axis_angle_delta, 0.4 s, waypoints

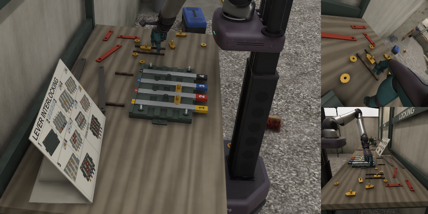R 409 -119 83, -1 1 -100, 24 -97 -1, 68, tips 15 5 125, 24 88 125, 6 88 125, -10 40 66, -21 39 59. Base. Camera 414 1509 951, -2 -80 -60, -100 -1 5

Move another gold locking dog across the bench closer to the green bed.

position: 1.7 -2.5 0.2; rotation: 0.00 -0.03 -1.00 25.3; gripper: 6.8; thumb: 0.0 0.0 0.0; index: 0.0 0.0 0.0; middle: 0.0 0.0 0.0; ring: 0.0 0.0 0.0; little: 0.0 0.0 0.0
base: 0.1 -0.1 0.1
